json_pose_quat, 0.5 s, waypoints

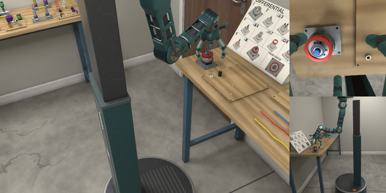R 450 184 82, 14 1 -99, -51 -86 -8, 112, tips 0 -67 153, 54 31 152, -55 32 153. Base. Camera -255 -895 830, 23 75 -63, 94 -35 -6
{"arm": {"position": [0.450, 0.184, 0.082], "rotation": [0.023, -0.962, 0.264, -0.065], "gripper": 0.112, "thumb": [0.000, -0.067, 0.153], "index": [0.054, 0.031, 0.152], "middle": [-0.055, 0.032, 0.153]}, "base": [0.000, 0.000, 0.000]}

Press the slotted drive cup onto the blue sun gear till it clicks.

{"arm": {"position": [0.444, 0.123, 0.071], "rotation": [0.044, -0.976, 0.168, -0.132], "gripper": 0.077, "thumb": [0.000, -0.052, 0.153], "index": [0.035, 0.020, 0.152], "middle": [-0.036, 0.021, 0.153]}}
